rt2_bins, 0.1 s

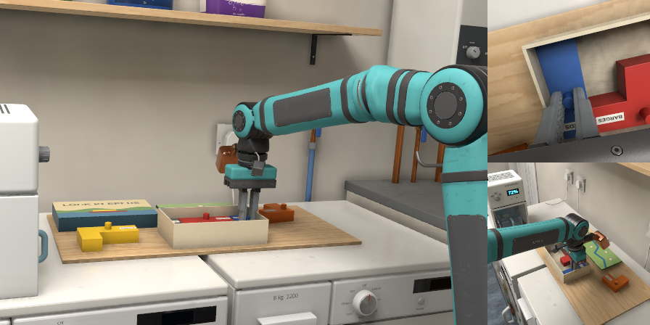R 738 -30 53, 1 1 -100, 28 96 1, 13. Base. Camera -343 864 428, 77 -62 -17, -62 -78 6

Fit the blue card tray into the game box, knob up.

0 128 129 128 128 128 128 202 128 128 128
